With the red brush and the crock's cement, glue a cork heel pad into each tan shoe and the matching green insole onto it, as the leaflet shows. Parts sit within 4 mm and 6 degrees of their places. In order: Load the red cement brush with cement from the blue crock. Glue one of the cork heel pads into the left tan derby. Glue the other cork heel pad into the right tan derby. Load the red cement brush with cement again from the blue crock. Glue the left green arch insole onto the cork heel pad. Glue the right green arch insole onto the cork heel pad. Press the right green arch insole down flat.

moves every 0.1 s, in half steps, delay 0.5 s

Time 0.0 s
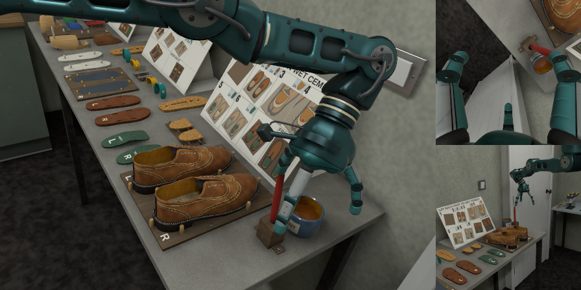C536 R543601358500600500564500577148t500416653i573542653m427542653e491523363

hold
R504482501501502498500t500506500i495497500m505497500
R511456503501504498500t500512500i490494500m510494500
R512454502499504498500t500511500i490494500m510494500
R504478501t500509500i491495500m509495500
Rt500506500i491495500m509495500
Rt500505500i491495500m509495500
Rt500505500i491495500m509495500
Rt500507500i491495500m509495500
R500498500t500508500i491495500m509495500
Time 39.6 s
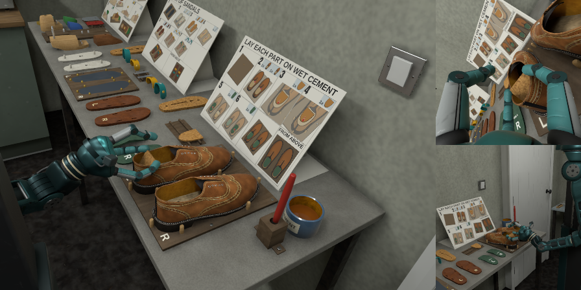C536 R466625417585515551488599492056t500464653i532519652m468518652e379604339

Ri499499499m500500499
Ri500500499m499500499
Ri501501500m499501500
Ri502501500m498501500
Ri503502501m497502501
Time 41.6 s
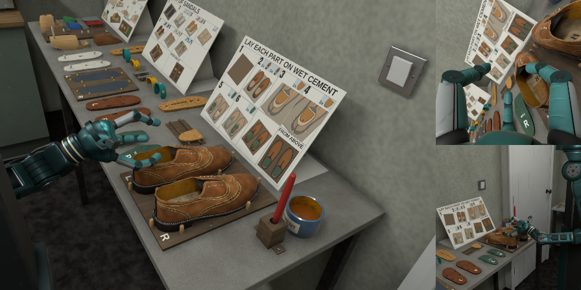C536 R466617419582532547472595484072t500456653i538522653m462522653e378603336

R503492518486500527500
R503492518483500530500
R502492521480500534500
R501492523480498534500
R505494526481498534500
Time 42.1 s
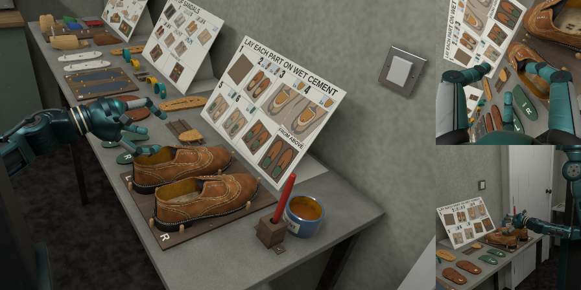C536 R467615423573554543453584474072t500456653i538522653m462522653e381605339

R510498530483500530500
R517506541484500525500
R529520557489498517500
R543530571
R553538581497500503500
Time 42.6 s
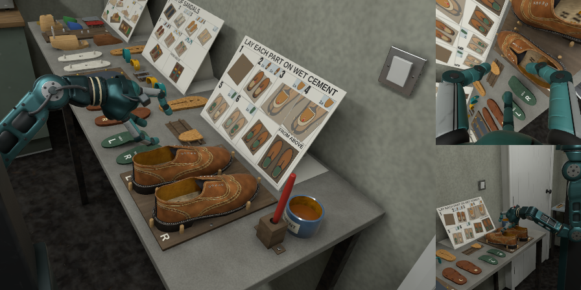C536 R467613429554578532432562462072t500456653i538522653m462522653e391608354

R556540584498500501500
R556542586499498502500
R556544586
R556544586500498500500
R554542585
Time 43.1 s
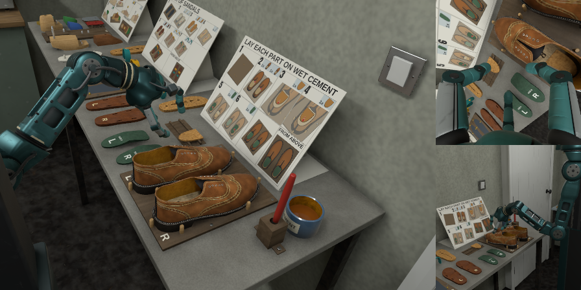C536 R476619444542587525424549457072t500456653i538522653m462522653e404606374

R553540581
R544534570500500500500
R531524549
R516514530
R505508510
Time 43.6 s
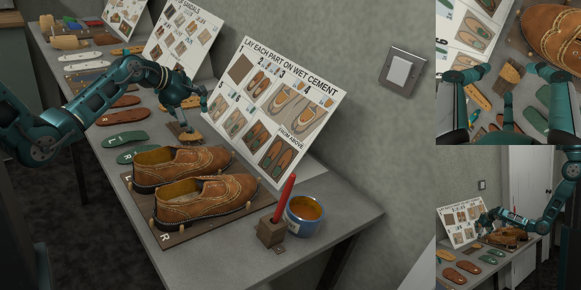C536 R492631469540588524424547455072t500456653i538522653m462522653e417599391

R499502502
hold
R500500500500498500500
hold
hold
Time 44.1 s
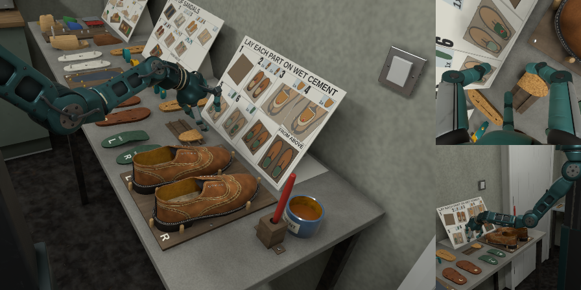C536 R498636478540589524424547455072t500456653i538522653m462522653e424591402

hold
R498506499
R498516499
R496528499
R496536499501500498500
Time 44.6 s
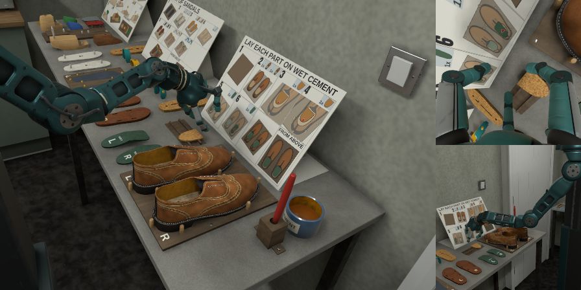C536 R498636478540588524424547454072t500456653i538522653m462522653e424591402

R498536499
R498532499
R500522500
R500514500
R500506500
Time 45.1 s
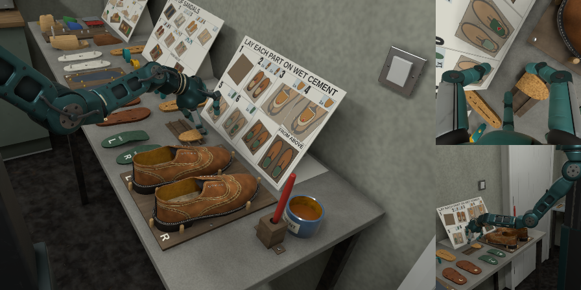C536 R498642478541588524424547455072t500456653i538522653m462522653e424591402

hold
hold
Rt500503500i497499500m502499500
Rt500505500i496497500m504497500
Rt500505500
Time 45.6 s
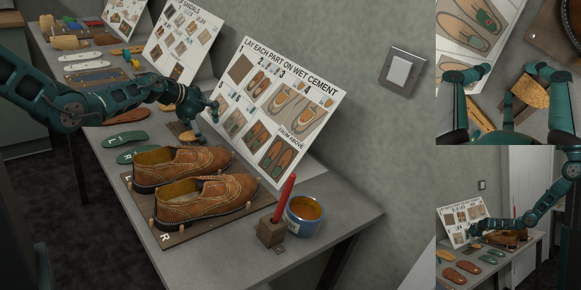C536 R498646478541588524425547455072t500456653i538522653m462522653e424591402

Rt500506500i495497500m504497500
Rt500502500i498499500m501499500
Rt500505499i494497499m506497499
R498500499t500507498i490494497m511494497
Rt500510497i486492495m515492495
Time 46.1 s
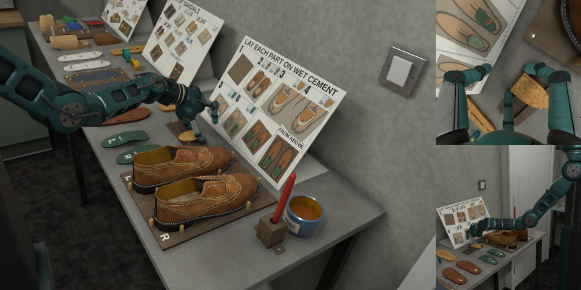C536 R497647478541588524425547455064t500460653i535520653m465520653e424591402

Rt500507498i488493496m512493496
Rt500495501i499499500m501499500
hold
Rt500493502
Rm503498500
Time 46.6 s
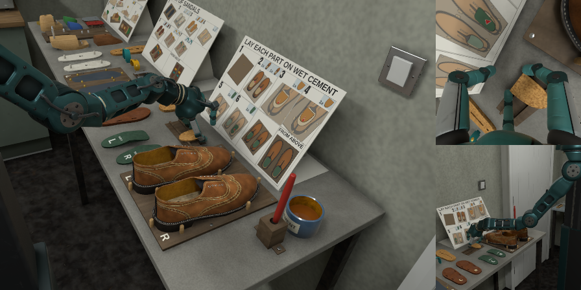C536 R497647477541588524425547455054t500469651i532518652m468519652e424591402

Ri497498500m504498500
hold
Ri496498500m504497500
hold
Ri495497499m505497499
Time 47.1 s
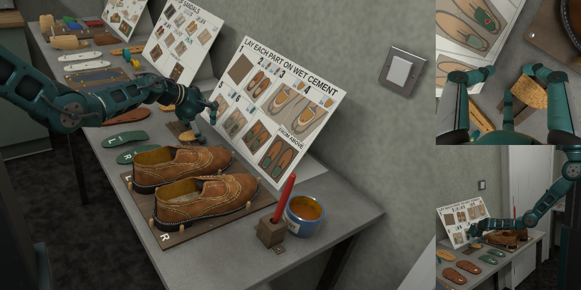C536 R497647477541588524425547455058t500464652i533519653m467519653e424591402

hold
hold
R500494500i494497498m506497498
R500486500
R499468498
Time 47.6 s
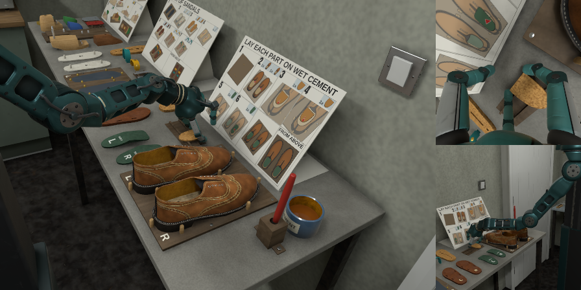C536 R497647477541588524425547455058t500464652i533519653m467519653e424591402

R497450495i494496498m506496498
R493432488504500495500
R490420476505500489500i493496498
R480412461510500482500m507496498
R475408451513500479500
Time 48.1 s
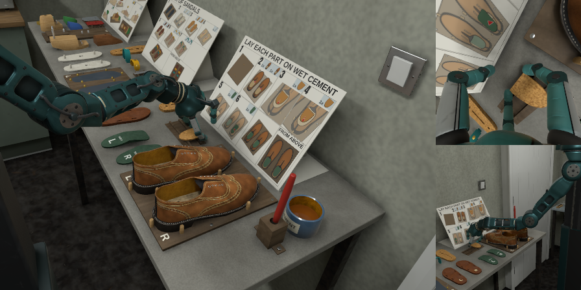C536 R497643477541588525425547455058t500464652i533519653m468519653e423591401

R473412444516500475500i492496498
R472418439516500474500m508496498
R471438437517500472500i492495498
R470460433519500470500
R469482428520500466500i491495498m508495498
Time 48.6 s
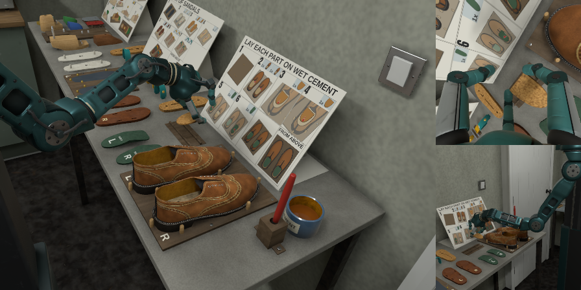C536 R494622470550581530431559458057t500464652i533519652m468519653e416599392

R469496428520500466500
R471502437517500472500
R474504448514500475500i491495498m509495498
R478504454513500477500i490494498
R480506454513498479500
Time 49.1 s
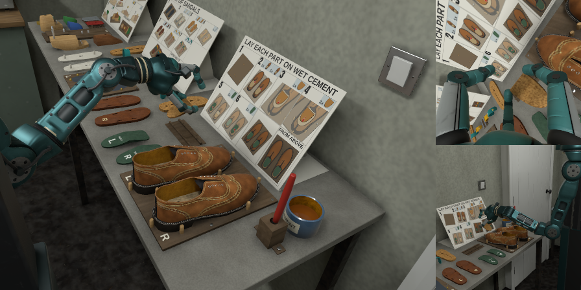C536 R487608453569559542449580470057t500464652i532519652m468519653e402607371

R479504452513500479500m510494498
R477502451513500477500
R474500446516500474500m510494497
R474502442519498472500
R476500453515498477500i490494497m511494497
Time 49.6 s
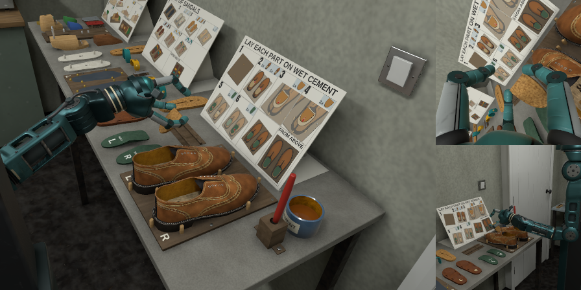C536 R480608439579536549469593481057t500464652i532518653m468519653e390608354

R484500470509498484500
R491500487505500491500i489494497m511494497
hold
hold
hold
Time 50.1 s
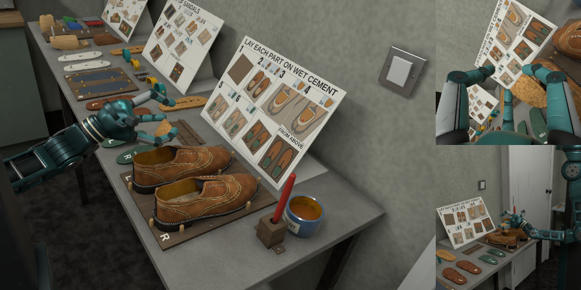C536 R474608425584512552490599494057t500464652i532519653m468519653e381606344

Ri489493496m511493496
hold
Rm512493496 B498500500
Ri488493496 B496500500
B494500500
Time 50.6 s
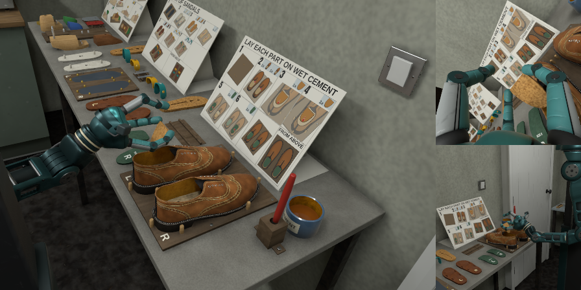C536 R473608423585507553494600496057t500464652i532518653m468519653e381606344

B493500500
B492500500
B491500500
Rm513493496 B490500500
Ri487493496 B489500500
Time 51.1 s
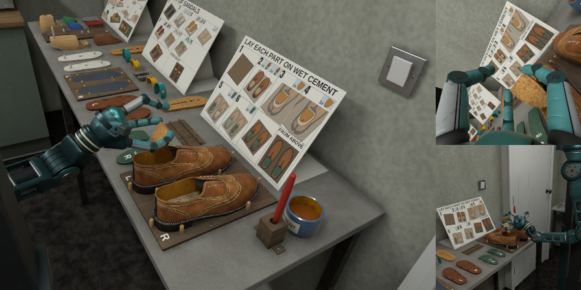C536 R473608422585507552494600496057t500464652i532518653m468518652e381606343

B489500500
B489500500
Rm513492496 B490500500
R500500500i487492496 B491500500
B492500500
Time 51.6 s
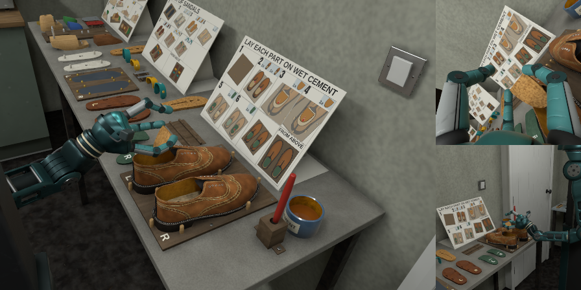C536 R476607418585507552494600496057t500464652i532518653m468518652e384606338

Rm514492496 B493500500
Ri486492496 B494500500
B495500500
hold
hold
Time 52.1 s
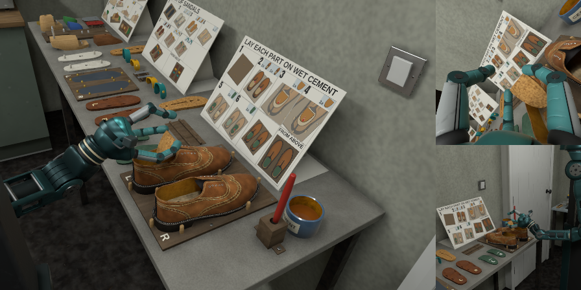C536 R478607413585507552494600496057t500464652i532518653m468518652e386606334

B499500500
Ri486492495 B498500500
B496500500
Ri485492495m515491495 B494500500
B492500500
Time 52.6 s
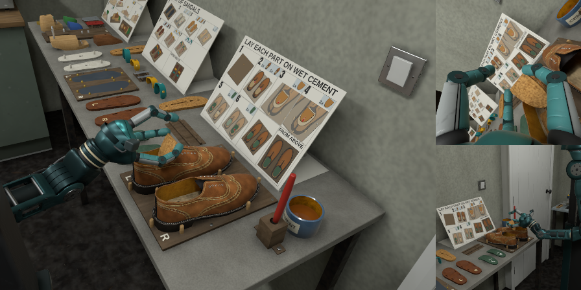C536 R479607411585507552494600496057t500464652i532518653m468518652e387606332

B491500500
B491500500
B490500500
B490500500
Rm516491495 B489500500
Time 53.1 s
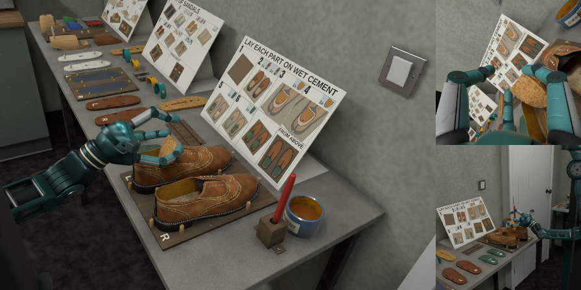C536 R480607409585507552494600496057t500464652i532518652m468518652e388606330

B490500500
Ri485491495 B490500500
B491500499
B491500499
Rm517490495 B493500500
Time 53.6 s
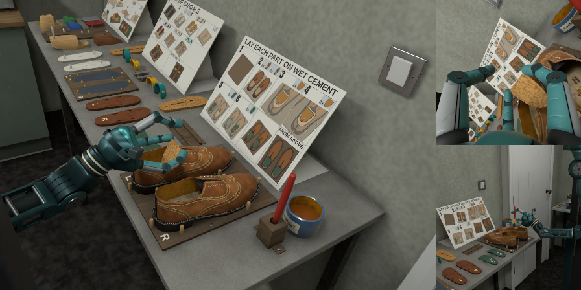C536 R482607405585507552494600496056t500464652i532518652m468518652e390606325

B495500500
B496500500
hold
Ri484491495
B498500500
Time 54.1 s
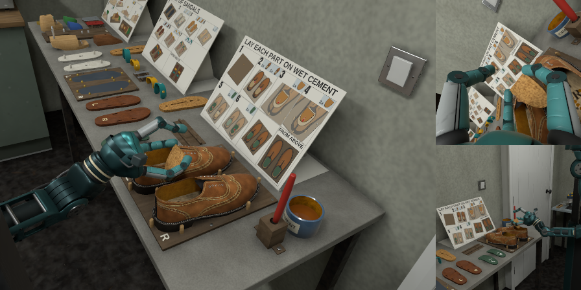C536 R485607400585507552494600496056t500464652i532518652m468518653e392606321

Rm517490494 B496500500
B494500500
B492500500
B490500500
B490500500
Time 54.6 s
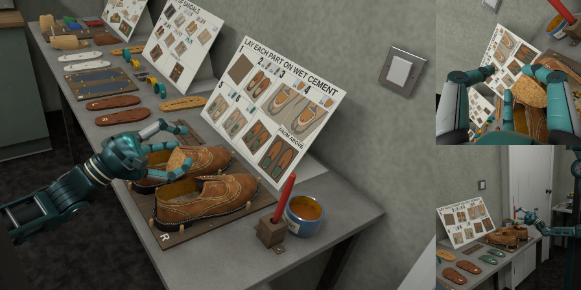C536 R485607399585507552494600496056t500464652i532518652m468518653e393606320

Ri483490495 B490500500
B491500500
B492500500
Rm518490493 B494500500
B496500500
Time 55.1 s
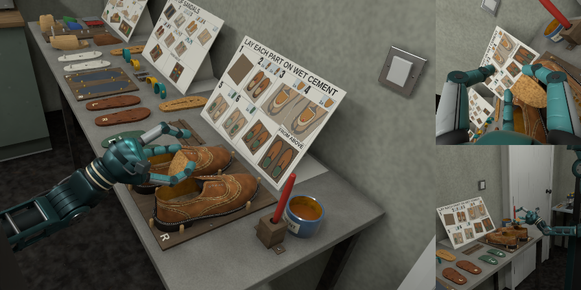C536 R487607395585507552494600496056t500464652i532518652m468518653e395606316

hold
hold
hold
R498510499499500502500
R496522499496500505500
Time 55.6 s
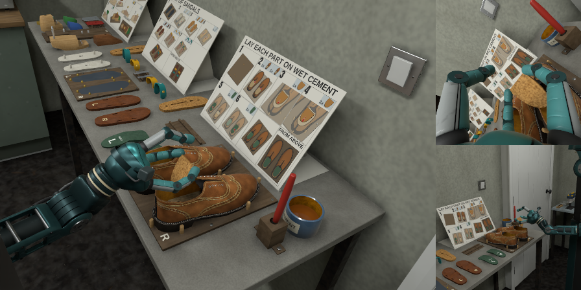C536 R489607392585507552494600496056t500464652i532518653m469518652e396606313

R492538498496500507500i482489494
R491548495496500507500
R487550494496500505500
R485546493i481489493
R484540491m517490494
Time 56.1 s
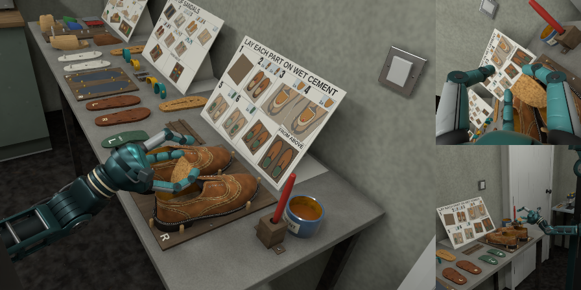C536 R488610392585509552492600495056t500464652i532519653m469518652e396606312

R484534489
R488524492
R493512496
R498504499
R500502500
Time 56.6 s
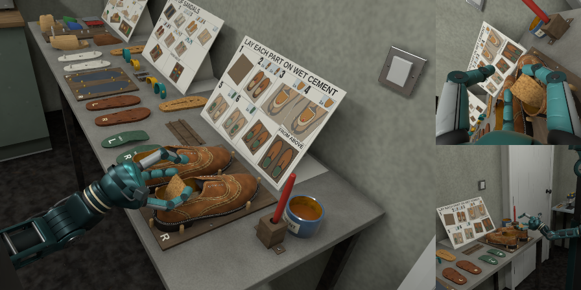C536 R485622390584513552489599493056t500464652i532518653m469518652e397605311

Ri480489492
hold
Rm518490494
R501498498
Rt500497500i483490493m515491495
